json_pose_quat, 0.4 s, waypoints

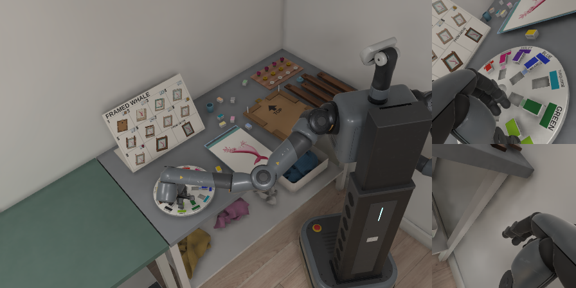R 291 -171 730, 1 1 -100, 92 -39 1, 96, tips 17 -13 122, 29 106 123, 6 107 125, -18 107 121. L 12 771 851, 0 -1 -100, -99 15 0, 41, tips 17 -18 123, 26 -76 125, 6 -75 125, -13 -41 66. Base. Camera -1047 619 2252, 69 -1 -72, -12 -99 -10
{"right": {"position": [0.291, -0.171, 0.730], "rotation": [0.001, 0.834, 0.551, 0.006], "gripper": 0.096, "thumb": [0.017, -0.013, 0.122], "index": [0.029, 0.106, 0.123], "middle": [0.006, 0.107, 0.125], "ring": [-0.018, 0.107, 0.121]}, "left": {"position": [0.012, 0.771, 0.851], "rotation": [0.003, 0.653, -0.758, 0.001], "gripper": 0.041, "thumb": [0.017, -0.018, 0.123], "index": [0.026, -0.076, 0.125], "middle": [0.006, -0.075, 0.125], "ring": [-0.013, -0.041, 0.066]}, "base": [0.000, 0.000, 0.000]}

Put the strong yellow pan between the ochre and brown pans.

{"right": {"position": [0.292, -0.172, 0.730]}, "left": {"position": [0.057, 0.725, 0.881], "rotation": [0.004, 0.700, -0.715, -0.001], "gripper": 0.040, "index": [0.027, -0.076, 0.125], "middle": [0.006, -0.075, 0.124], "ring": [-0.013, -0.040, 0.066]}}
